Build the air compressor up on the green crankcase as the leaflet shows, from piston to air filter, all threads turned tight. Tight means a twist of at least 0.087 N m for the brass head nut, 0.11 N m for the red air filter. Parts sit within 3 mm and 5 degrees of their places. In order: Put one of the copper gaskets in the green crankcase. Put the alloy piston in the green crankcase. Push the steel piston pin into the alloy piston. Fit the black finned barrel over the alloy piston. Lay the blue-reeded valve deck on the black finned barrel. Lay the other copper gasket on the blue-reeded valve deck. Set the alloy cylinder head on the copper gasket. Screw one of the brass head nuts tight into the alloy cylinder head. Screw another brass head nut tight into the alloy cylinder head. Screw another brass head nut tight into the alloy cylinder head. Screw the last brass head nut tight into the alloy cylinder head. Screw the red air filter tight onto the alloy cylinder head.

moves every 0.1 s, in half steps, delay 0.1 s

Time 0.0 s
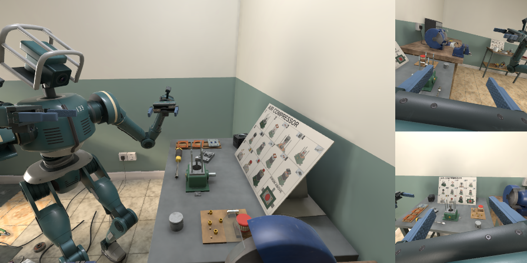C522 R411539379598506519520478405110e330599339 L457568469502507400400501498110e420629532

hold
R500496500 L500496500
R500484500e500484500 L500484500e500484500
R500468500e498468501 L500468500e498468499
R500456500e500456500 L500456500e500456500
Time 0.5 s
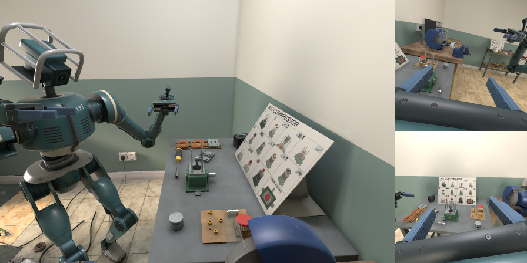C522 R411535379598506519520478405110e330596339 L457564469502506400400501498110e420626532

R500448500e506448498 L500448500e507452502
R500448500e506448498 L500448500e507452504
R500456500e502456499 L500456500e502456501
R500460500e500460500 L500460500e498460501
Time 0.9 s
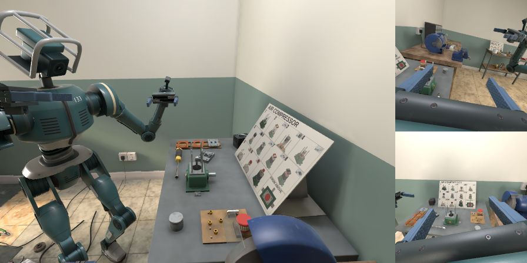C522 R411524379598507519520478405110e331585339 L457553469502507400400501499110e421616533

R500458500e500460500 L500460500e499460498
R500460500e500460500 L500460500e499460498
R500460500e500460500 L500458500e500460500
R500460500e498460501 L500460500e500460500
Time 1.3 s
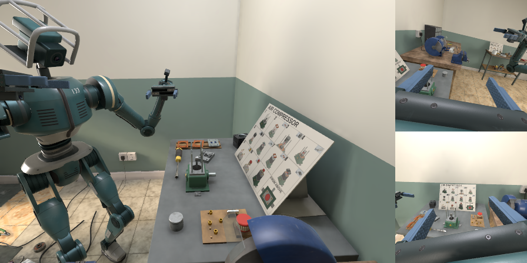C522 R411517379598507519520478405110e331579339 L457546468502507400400501498110e421609532

R500466500e494466502 L500468500e493464498
R500480500e493478504 L500480500e489476497
hold
hold
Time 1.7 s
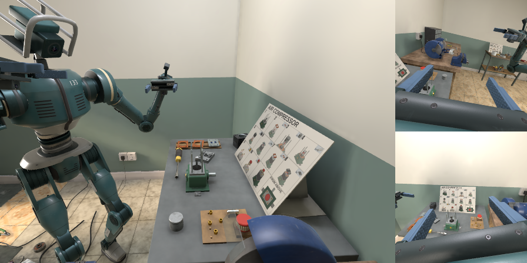C522 R411511379598506519520478405110e330572339 L457540469502506400400501498110e420602532

hold
hold
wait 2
R502502506501500502500
R506508513502498506500e503490497
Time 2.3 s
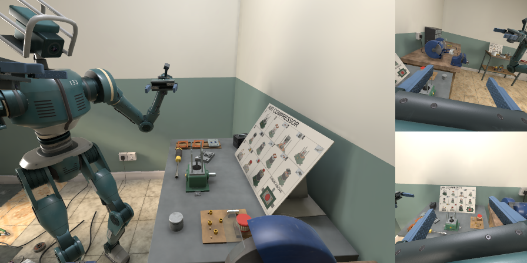C522 R411511379598507519520478404110e331572339 L457540468502506400400501498110e420602532

R511514522503496510500e502482493
R513520530502494514500e504476491
R514526535503494518500e505470488
R515536537504496522500e507464490
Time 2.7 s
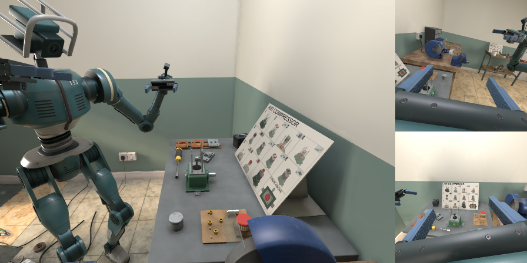C522 R413514383597513522524481405110e331568338 L457540468502507400400501498110e420602532

R516544539505498526500e507458490
R513552538504500530500e505454488
R511560532505502532500e504450491
R507566525504506534500e501448489
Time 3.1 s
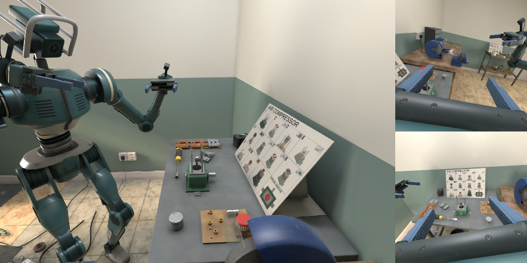C522 R416525392592532524528490405110e333557335 L457540468502506400400501498110e420602532

R505572517504512536500e499442490
R500574506504516536500e493440492
R494578493503520539500e492438494
R491576482502524537500e492444494
